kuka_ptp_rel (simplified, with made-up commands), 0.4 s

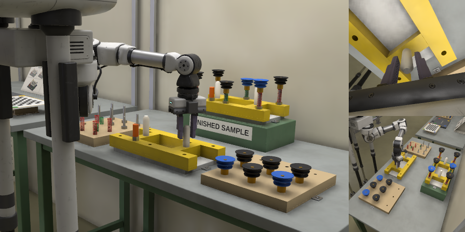R joints -53 104 85 126 76 86 40, 613 -75 62, 0 0 -100, 92 -40 0, 33. Torso joints 617. Base. Camera -397 -976 407, 71 67 -21, 69 -72 2

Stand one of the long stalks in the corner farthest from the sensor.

PTP_REL {A1 -0.41, A2 2.12, A3 -4.39, A4 -1.50, A5 -4.33, A6 2.58, A7 0.96}
GRIP(25.8)
